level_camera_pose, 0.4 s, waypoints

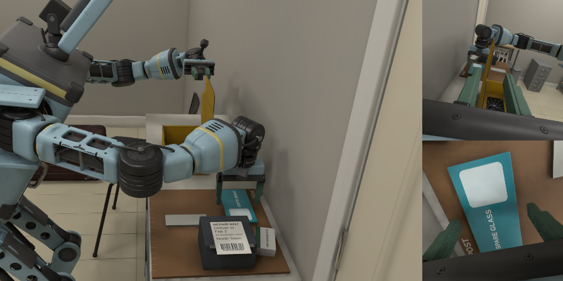R 128 678 1044, -1 100 1, -99 -1 -14, 99. L 6 476 1509, 14 0 -99, -99 0 -14, 34. Base. Camera 717, 3 43 90, 100 -8 0
R532670511499600501401499486099 L502619627514500401401500486034 B500500500

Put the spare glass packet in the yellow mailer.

R532674511499600501401499486093
